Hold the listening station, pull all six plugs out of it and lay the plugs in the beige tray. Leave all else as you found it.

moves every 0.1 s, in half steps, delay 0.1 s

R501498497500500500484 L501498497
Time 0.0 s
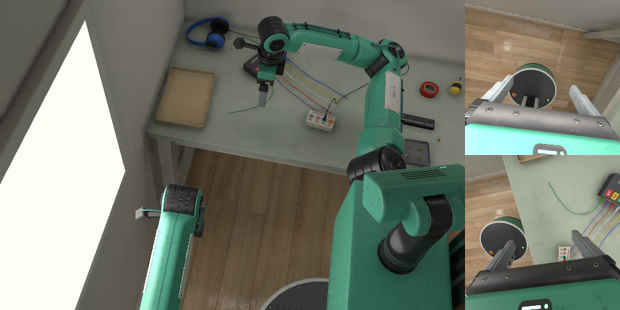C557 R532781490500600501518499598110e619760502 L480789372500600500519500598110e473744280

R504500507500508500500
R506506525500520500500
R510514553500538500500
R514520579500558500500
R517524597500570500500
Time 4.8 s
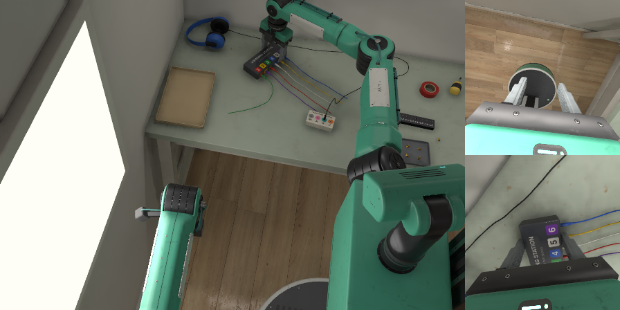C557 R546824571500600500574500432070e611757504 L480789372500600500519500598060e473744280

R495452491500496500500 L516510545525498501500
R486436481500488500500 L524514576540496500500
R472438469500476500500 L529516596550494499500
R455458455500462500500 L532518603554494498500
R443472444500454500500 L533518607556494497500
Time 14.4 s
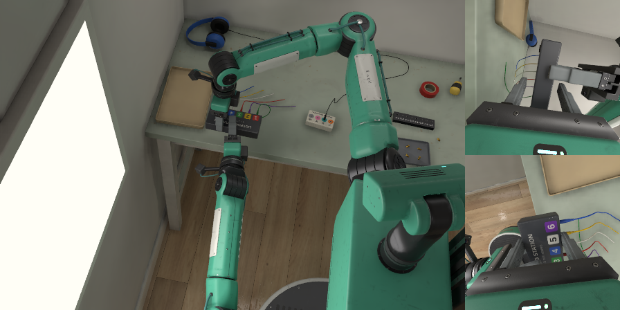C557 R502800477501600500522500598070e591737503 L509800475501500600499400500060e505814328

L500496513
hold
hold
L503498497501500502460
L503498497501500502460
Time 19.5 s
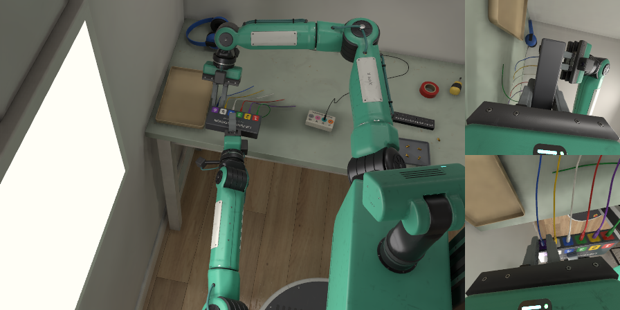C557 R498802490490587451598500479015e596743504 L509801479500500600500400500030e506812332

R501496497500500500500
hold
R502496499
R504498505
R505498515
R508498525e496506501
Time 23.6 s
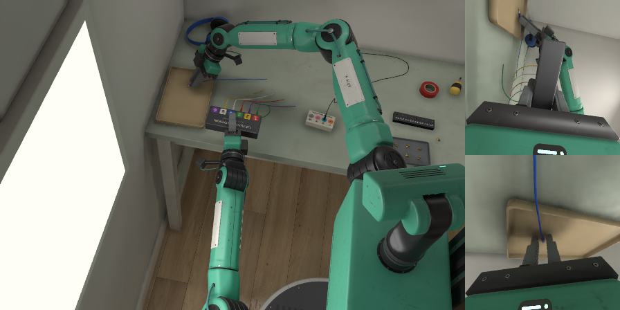C557 R476827533453587484532500405015e580744503 L509801479500500600500400500030e506812332

R501474497
R507454489502494499500
R516432476501486497500
R531428457503472497500
R548438437503454495500
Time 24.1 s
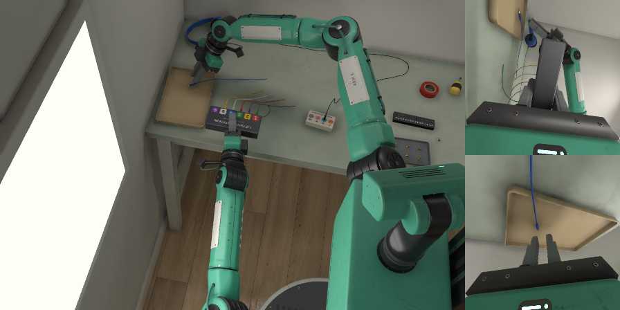C557 R478816530455587481539500408015e584741503 L509801479500500600500400500030e506812332

R557448426502444493500
R559452421501440496500
R561454418499440498500
R561452418497440499500
R559452421494440500500
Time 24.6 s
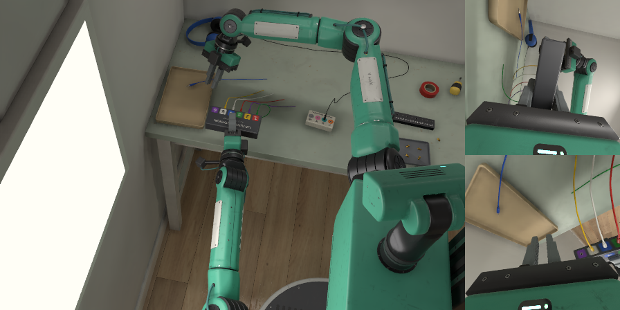C557 R493802511473589464580501440015e597743504 L509801479500500600500400500030e506812332

R559452421492440502500
R548468425492450502500
R527492433494470500500
R511512446496486499500
R502524466498494501500
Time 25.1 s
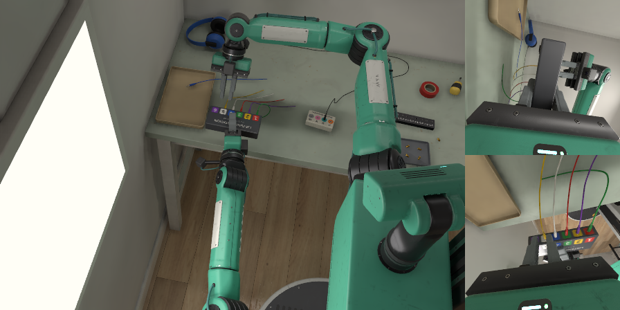C557 R504796492489587452597500477015e603746504 L509801479500500600500400500030e506812332

R500526481
R501522489
R502514493
hold
hold
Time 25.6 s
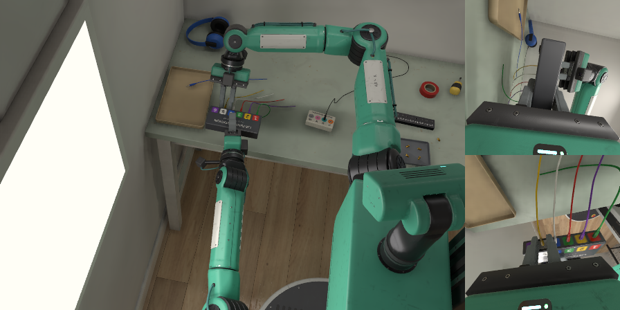C557 R504802488490587451598500479015e603747505 L509801479500500600500400500030e506812332

hold
R501496497500500500485
hold
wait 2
R503498501
R504498507
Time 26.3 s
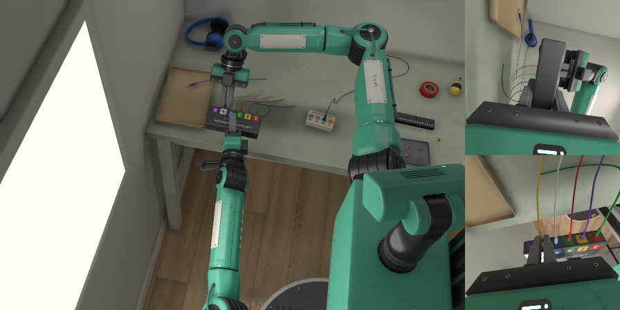C557 R504802488490587451598500479005e603747505 L509801479501500600500400500030e506812332

R505498517
R507498529
R508498533
R508498527
R507496517
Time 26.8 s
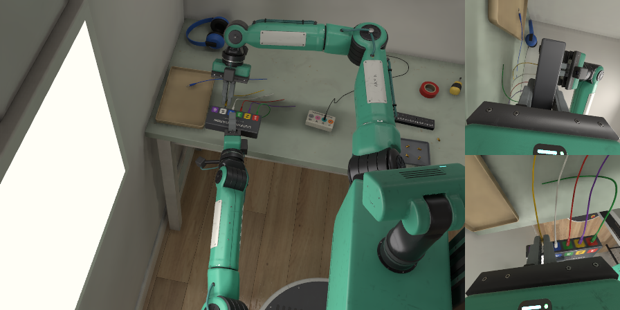C557 R505802493490586451598500479005e603747505 L509801479500500600500400500030e506812332

R504496507
hold
hold
hold
R486498509502510499500
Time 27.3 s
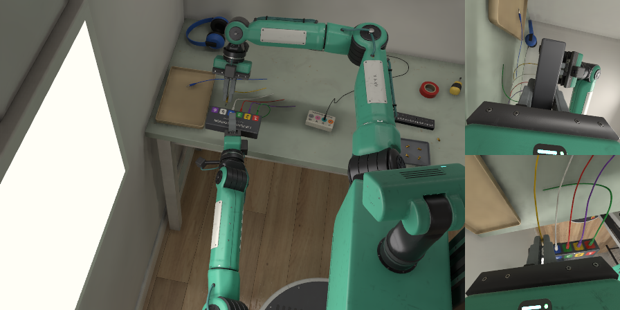C557 R505802496490587451598500479005e603747505 L509801479500500600500400500030e506812332

R467500521502524499500
R439510533504540499500
R418522540506556498500e444470496
R407534537504564501500
R405544531503564503500
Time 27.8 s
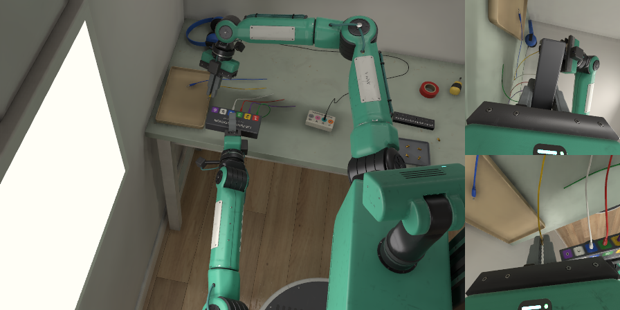C557 R490806504476588459585499447005e594741504 L509801479500500600500400500030e506812332

R408548526499560504500
R417552523497554505500
R441556518499536504500
R466554511501520504500
R485542505
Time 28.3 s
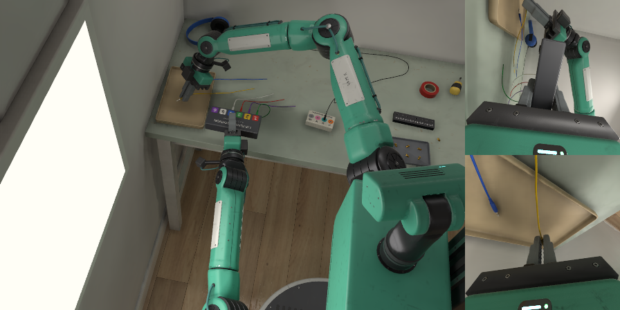C557 R468821511458587473553499415005e576738502 L509801479500500600500400500030e506812332

R498526501
R501510497
hold
hold
hold
R503496497500500500510
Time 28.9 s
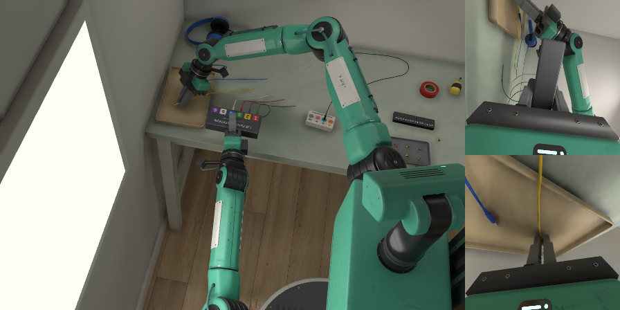C557 R467827511457587474551500414005e573740501 L509801479500500600500400500030e506812332

hold
hold
hold
R502488499
R502474499
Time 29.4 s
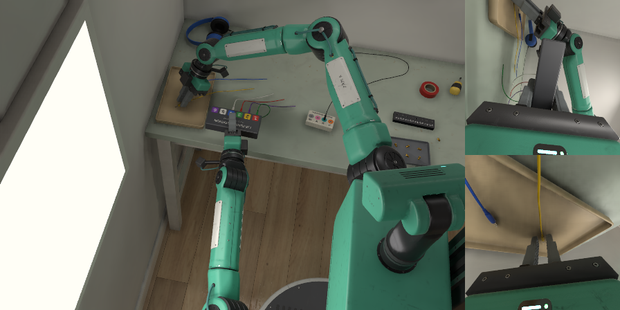C557 R467827511457587474551500414015e573740501 L509801479500500600500400500030e506812332

R509456495500496500500
R523436487502490499500
R544430478502478499500
R568438471503464497500
R584448466503456495500
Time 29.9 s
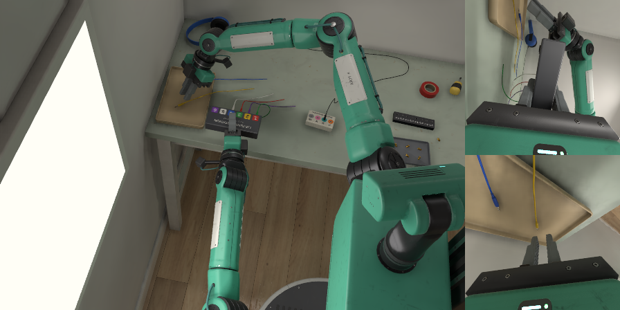C557 R472814509459587472558501419015e581736502 L509801479500500600500400500030e506812332

R589452462501452496500
R592454459499452498500
R592452459497452499500
R593452461496450499500
R591454462496450501500
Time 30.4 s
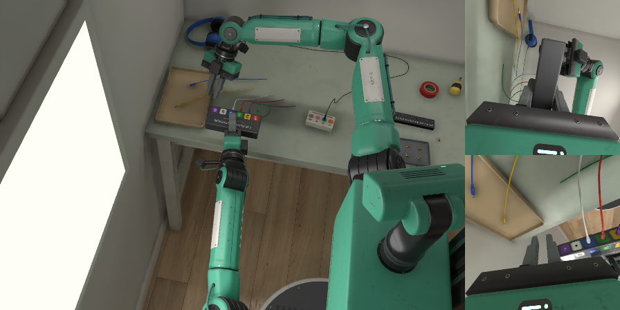C557 R495801500476588459587501451015e600743504 L509801479500500600500400500030e506812332

R572468457496460501500
R542494452496476499500
R516514455497488499500
R503524470
R501524483
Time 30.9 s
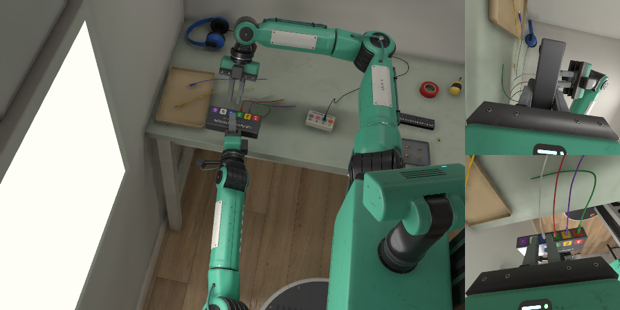C557 R510797489489587452598501478015e609754504 L509801479500500600500400500030e506812332

R501522489
R502514493
R503504495
hold
hold
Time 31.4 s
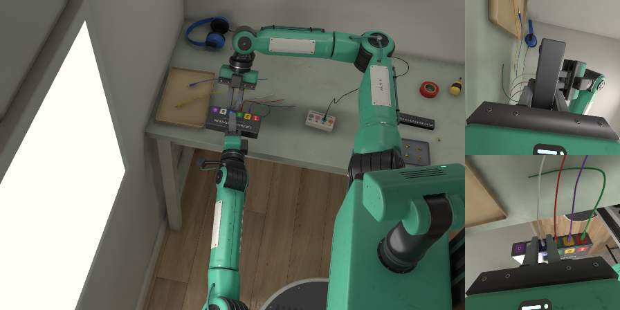C557 R510802487489587451598500479015e609754504 L509801479500500600500400500030e506812332

R502498499500500500485
hold
hold
hold
hold
R505496503
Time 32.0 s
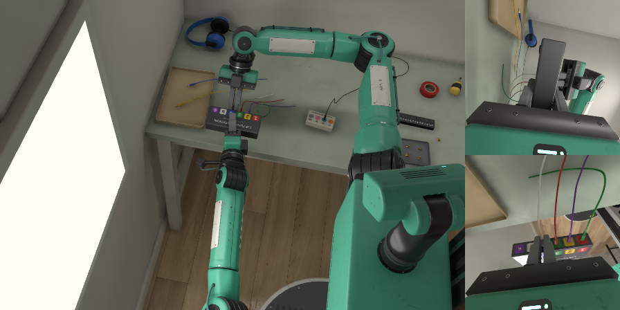C557 R510802487489587451598500479005e609754504 L509801479501500600500400500030e506812332

R505496511
R507496523500500500500
R508496531
R509496531
R509496522
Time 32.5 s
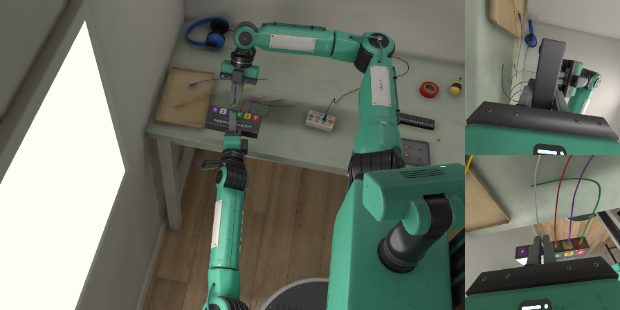C557 R511802492489586451598500479005e609754504 L509801479500500600500400500030e506812332

R505498511
R503498501
hold
hold
R491498511502508499500
R475498527504518499500
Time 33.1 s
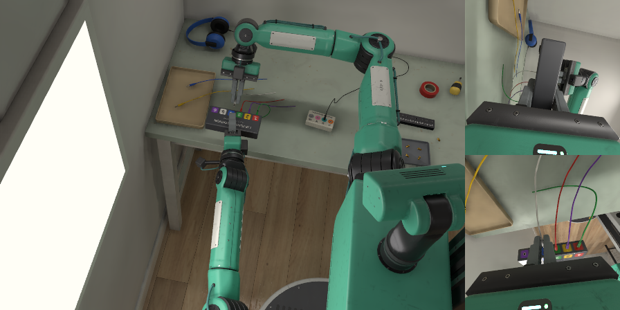C557 R512802495489587451598500479005e610755504 L509801479500500600500400500030e506812332

R453504546505534496500e467458502
R435512560505550496500e456456501
R423522562506558498500e443452499
R418530561506560500500e440456495
R415534558503562503500
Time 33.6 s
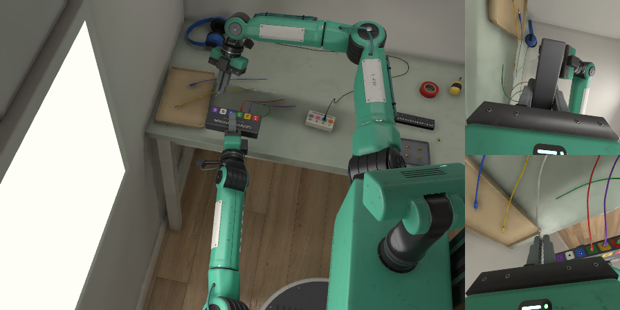C557 R497805508476588460584498446005e600744504 L509801479500500600500400500030e506812332

R417538555502562506500
R424542551500556506500
R436546543498546507500
R455548531499532504500
R474548518501518504500
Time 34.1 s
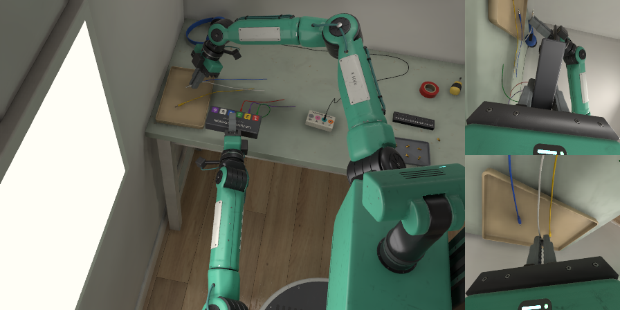C557 R475818523457587477546499411005e582738503 L509801479500500600500400500030e506812332

R490538507
R501524502501502502500
R503508497
hold
hold
